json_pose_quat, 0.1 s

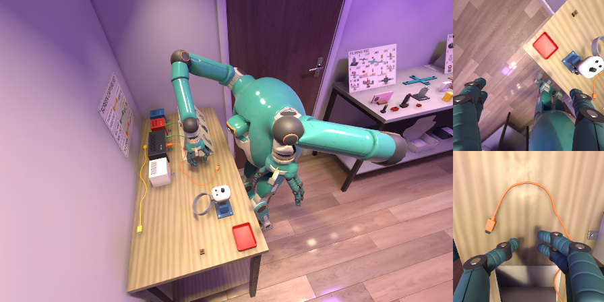R 375 -5 76, -1 0 -100, 99 -14 -1, 28, tips 0 -23 145, 12 22 147, -12 22 147. L 225 439 295, 0 0 -100, 53 -85 0, 126, tips 0 75 145, 12 -74 147, -12 -74 147. Base. Camera 494 736 837, -25 -68 -69, -91 41 -7
{"right": {"position": [0.375, -0.005, 0.076], "rotation": [0.002, -0.756, -0.655, 0.003], "gripper": 0.028, "thumb": [0.000, -0.023, 0.145], "index": [0.012, 0.022, 0.147], "middle": [-0.012, 0.022, 0.147]}, "left": {"position": [0.225, 0.439, 0.295], "rotation": [0.001, 0.961, 0.276, -0.001], "gripper": 0.126, "thumb": [0.000, 0.075, 0.145], "index": [0.012, -0.074, 0.147], "middle": [-0.012, -0.074, 0.147]}, "base": [0.000, 0.000, 0.000]}

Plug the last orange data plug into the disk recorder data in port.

{"right": {"position": [0.329, 0.010, 0.070], "rotation": [0.003, -0.834, -0.552, 0.004], "middle": [-0.012, 0.021, 0.147]}, "left": {"position": [0.225, 0.440, 0.295]}}
